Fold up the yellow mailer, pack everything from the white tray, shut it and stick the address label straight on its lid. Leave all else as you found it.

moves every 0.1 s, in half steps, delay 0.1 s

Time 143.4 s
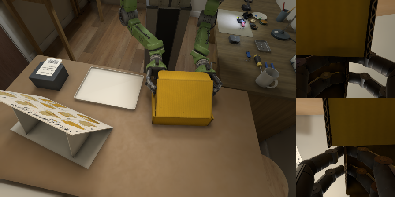C555 R517633352499507400600498499000t519492647i518508646m482509647r482492647e478624480 L574633348500507400600502500000t519510630i518493630m482492631r482509632e596625484

Rt500498499i500502499m500502499r500498499 Lt500502500i500497500m500497500r500502500
Rt500494499i500507500m500507500r500493499 L501502498500500500500t500507501i500492500m500492500r500508499
Rt500491500i500508501m500508501r500490500 Lt500510501i500491500m500491499r500511498
Rt500492500i500507501r500493501 Lt500508499i500492500r500510498
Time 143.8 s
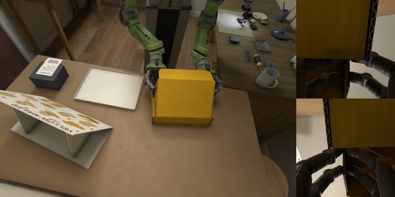C555 R517633352499507400600499499009t518487646i518512646m482513646r482487646e478624480 L574634347500507400600502500011t519515631i518488630m482487631r482514632e596625483

Rt500496500 Lt500502499m500496500r500503499
Rt500499500i500502500m500502500r500499500 Lt500498499
Rt500501500 Lt500498500r500498500
R498498512500502500500t500497500i500505500m500505500r500496500 L502500513t500502500i500496500m500496500r500502500
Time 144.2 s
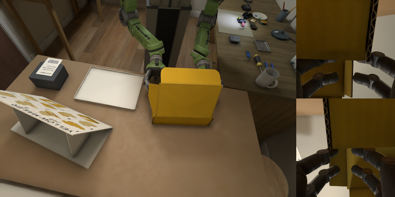C555 R517633352499507400600499499021t518481646i518517646m482517647r482482647e478624480 L574634347500507400600502500021t519519630i518482630m482482631r482519630e596625483

R495496549500504500500t500491500i500510500m500510500r500490500 L505496548500498500500t500509500i500491500m500491500r500508500
R484492575500508500500t500486500i500515500m500515500r500485500 L517492575500492500500t500512502i500488500m500488500r500512500
R459488568498518499500t500483500i500518500m500517500r500483500 L541486568498480499500
R437484545499526502500t500483500i500519500m500518500r500482500 L563484544501472496500
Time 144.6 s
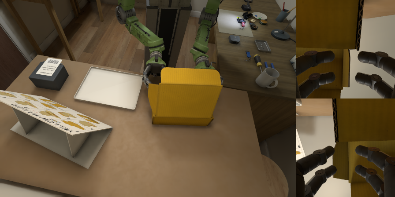C555 R515632361495508400600499495043t518470647i518529647m482529647r482471647e470621485 L576633357504508400600502504039t519528631i518473630m482473631r482527630e601621493

R427482516510528509500t500482500i500519500m500519500r500482500 L573482516506474487500
R430482496520522517500t500483500i500518500m500519500r500481500 L570486500514482477500t500500499
R446482486533508528500t500486500i500515500m500516500r500484500 L550488495522496465500
R463482486542494533500 L531486495529510457500
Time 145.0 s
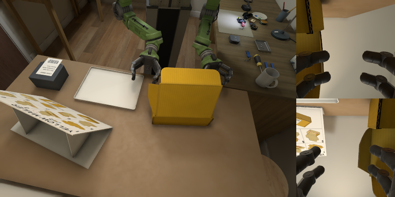C555 R500629365478515404597508479087t518448647i518551647m482551647r482449647e472619489 L591630361519512403598489518045t519531632i518469630m482469631r482531630e598620496

R475480487546484534500 L520484496532518454500
R482480486546482534500e547488484 L516484497535520452500e480492498
R482480484548482535500 L512486496535522451500
R482482477556480535500 L511484491541526446500
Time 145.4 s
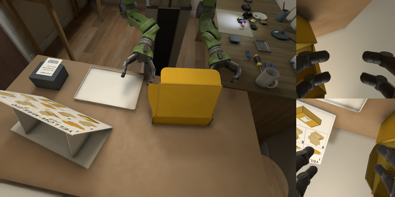C555 R495626362481540410593536496099t518442647i518558647m482558647r482442647e481617486 L595628360515529405590456501045t519531631i518469630m482469631r482531630e592618495

R483484467560482530500 L513486492544530443500
R488488454561490512500 L513484492545530439500
R492494441562504491500 L511482491545530439500
R495502425561518474500 L508476490544530443500
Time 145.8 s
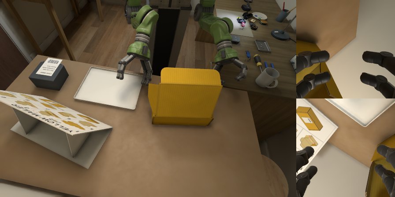C555 R492625355481570431587545522100t518442647i518558647m482558647r482442647e491616459 L597625359513550415563429468045t519531631i518469630m482469631r482531630e590618483

R498506415561528463500 L502464488543532451500
R498508415561532457500 L492444480540536463500
R500508418561532457500 L479422474538540475500
R506510418555530459500m500500499 L470406471537540485500
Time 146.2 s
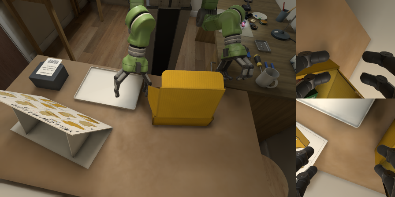C555 R491627339494595470598511517100t518442647i518558647m482558647r482442647e492601421 L597617356513569428527428436045t519531631i518469630m482469631r482531630e590613462

R517512422547526465500m500501499 L461402470537540491500
R541514432531518476500 L449414475533534494500
R566518442517510487500 L433436480528526497500
R586522448 L413464484523514499500
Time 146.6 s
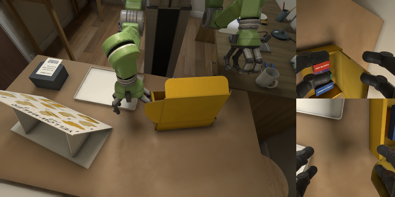C555 R497630323512599499599488501100t518442647i518558647m482558646r482442647e491587397 L587600350502584445504445416045t519531631i518469630m482469631r482531630e588597440

R597522454 L399486488521506501500
R600528459 L391498487519502500500
R601536468 L389502487518502502500
R600546483 L387504486516502501500
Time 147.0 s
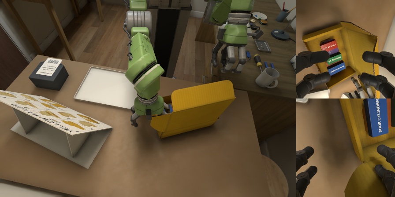C555 R516634313513599501599487500100t518442647i518558647m482558646r482442647e500582388 L566597347501591458499458409045t519531631i518469630m482469631r482531630e580587430

R602554496 L401504488515500501500
R602558504 L442500496508500501500
R590552507
R558532509 L503500505
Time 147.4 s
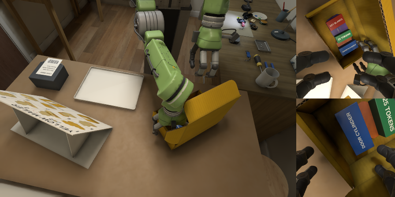C555 R536645311514599501599486500100t518442647i518558647m482558646r482442647e510580386 L550598345501594467499467406045t519531631i518469630m482469631r482531630e574582425

L505500504
R504504506498502499500
hold
Rt500502500
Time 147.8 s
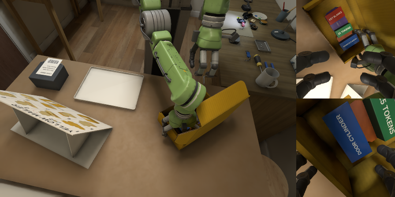C555 R541647312513599500599487499101t518441646i518558647m482558646r482442647e511581387 L550598345500594466499466406045t519531631i518469630m482469631r482531630e574583425

R501500504
Rt500502500
L503498503
L503496503
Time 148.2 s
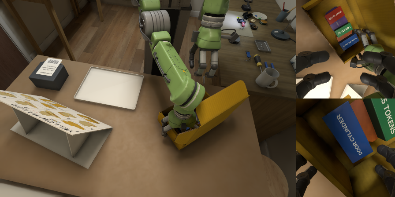C555 R541647312514599500599486499101t518441646i518558647m482558646r482442647e511581387 L550598345500594466499466406045t519531631i518469630m482469631r482531630e574583425

hold
Rt500503501
hold
Rt500502501m500498501 Lt500497499i500501500m500501499r500499500
R499488504t500501500i500494500m500493500r500505500 L533498509502486513500t500494499i500505500m500505499r500495500
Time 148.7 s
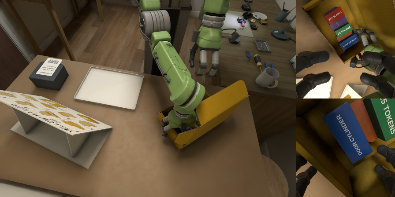C555 R541647312514599500599486499101t518441647i518558647m482558647r482442647e511581387 L550597345500594466499466406045t519530631i518469630m482469631r482531630e574582425

R494474504500498500500i500489500m500488500r500511500 L577500517505466531500t500494500m500505500
R492468506497492501500i500489500m500489500r500511500 L609500521505452544500i500505500r500495500
R491472508495488503500i500489500m500488500r500511500 L618500524506448546500t500498500i500504500m500504500r500495500
R488486511494482504500i500489500m500488500r500511500 L616500524506448546500m500503500
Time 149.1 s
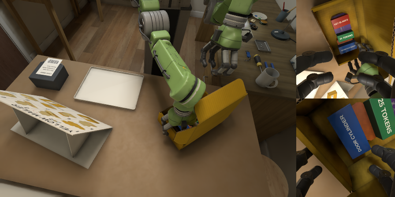C555 R539643313513599499599487504088t518442647i518546647m482545647r482453647e510582388 L569598348485593467534474410033t519524631i518475630m482475630r482525630e586588428

R485494508492476504500i500488500m500488500r500511500 L612500524506450546500t500500499i500503499m500504499r500497499e559526519
R483500507492474504500i500488500m500488500r500511500 L610502524508450547500t500502500i500501500m500501500r500500501e555518524
R483500507492472506500i500488500m500488500r500512500 L610502524508450545500t500501500i500502500m500502500r500498500e552518521
R484500510492472506500i500488500m500488500r500512500 L580500518505462531500t500496499i500507498m500507498r500492498e537516510
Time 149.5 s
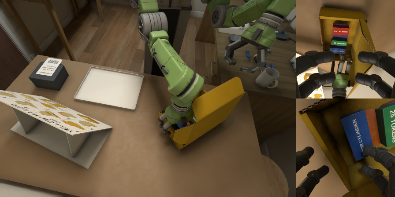C555 R536642313511599495597491523074t518442647i518532647m482531647r482466647e509586391 L591598352467586462569495428032t519525630i518477630m482477630r482523631e597593433

R484500510492472506500i500488500m500489500r500513500 L537500510502482513500t500498500i500499500m500499500r500501500
R484498510492474506500i500494500m500495500r500506500 Li500498501m500498501r500502501
R482500509492474506500i500495500m500496500r500506500
R482500509492474504500t500512500i500495498m500495498r500505498 L496498501
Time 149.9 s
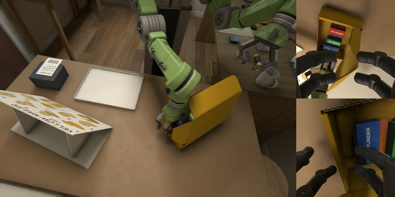C555 R534642315508599491591496541064t518442647i518522647m482522647r482477647e508590395 L596598353465585460575500434029t519523630i518478630m482478630r482522631e599595434

R484500510492474504500t500507500i500499500m500499500r500502500
R489500507494480504500t500510500i500499500r500501500
Rt500511500m500501501
Rt500513500
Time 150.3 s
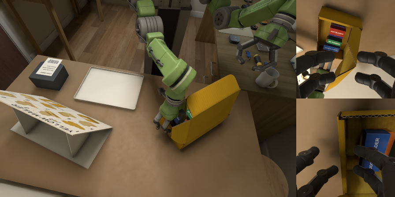C555 R531643316507599488584500554049t518455647i518520647m482520647r482479647e507592397 L596598353465585460575500434029t519523630i518477631m482477631r482523631e599594434

R499498502t500512500
Rt500512500
Rt500512500
Rt500512500
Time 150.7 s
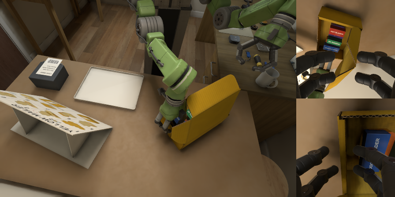C555 R531643316507599488585500553033t518471647i518520647m482520647r482480647e507592397 L596598353465585460575500434029t519523630i518477631m482477631r482523631e599594434

Rt500504499i500493498m500493498r500507498
R499506504t501500500i500501500m500500499r500501500
R499518504t500501500i500501500m500501500
R497526501t500508498i500494498m500493498r500507498
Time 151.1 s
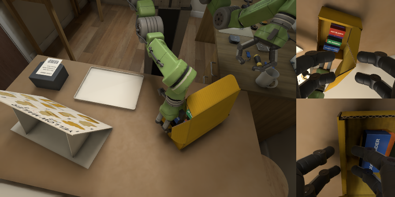C555 R531644316507599489585500553027t519475647i518518646m482518646r482482646e507593397 L596598353465585460575500434029t519523630i518477631m482477631r482523631e599594434

R497528501t500514496i500483494m500484494r500516494
R497518501498500499500t500502501i500502501m500502501r500497501
R501510504t500496502i500505503m500505503r500495502
Rt500500502r500496502
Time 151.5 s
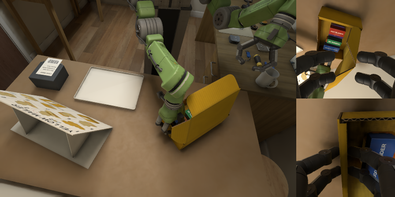C555 R531648316507599488585500553016t518482646i518514645m482515646r482484646e507594398 L596598353465585460575500434029t519523630i518477631m482477631r482523631e599594434

Ri500503501m500502501
Rt500505500
Rt500505500
Rt500505500
Rt500504498i500494498m500492497r500508497
